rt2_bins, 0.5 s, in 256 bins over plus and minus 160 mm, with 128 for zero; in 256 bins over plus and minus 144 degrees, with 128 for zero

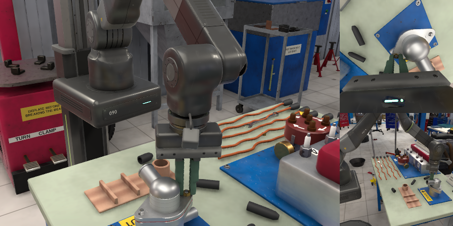R 626 -201 90, 0 0 -100, -60 -80 0, 12. Camera 1006 -579 465, -69 61 -39, 66 75 1

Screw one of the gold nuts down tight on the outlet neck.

0 131 129 128 128 128 97 254
